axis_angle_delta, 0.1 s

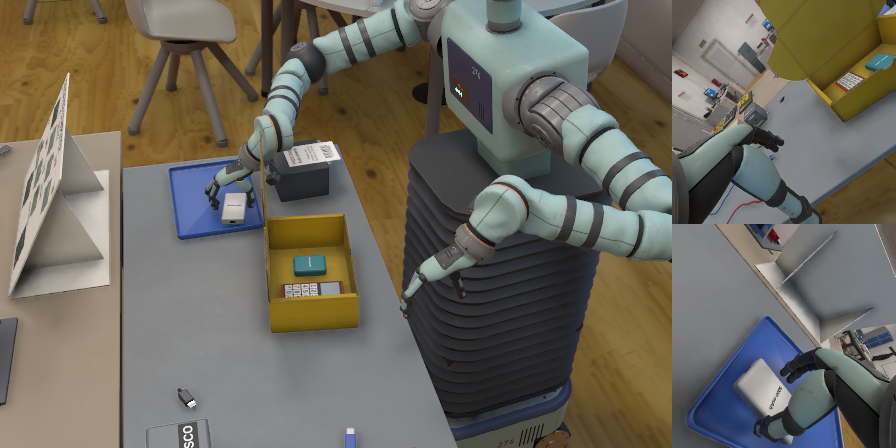R 583 -104 25, -5 -11 -99, 95 -33 -1, 59, tips 13 3 105, 18 75 105, 3 75 105. L 373 419 142, 0 0 -100, -100 0 0, 81, tips 13 10 103, 18 -89 104, 3 -89 105. Base. Camera 835 1246 1025, -27 -74 -61, -94 34 0

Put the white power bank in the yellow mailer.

right position: -0.4 0.1 -0.5; rotation: -0.21 0.14 -0.97 0.4; gripper: 5.9; thumb: 0.0 0.0 0.0; index: 0.0 0.0 0.0; middle: 0.0 0.0 0.0
left position: 0.0 0.0 0.0
base: 0.0 0.0 0.0
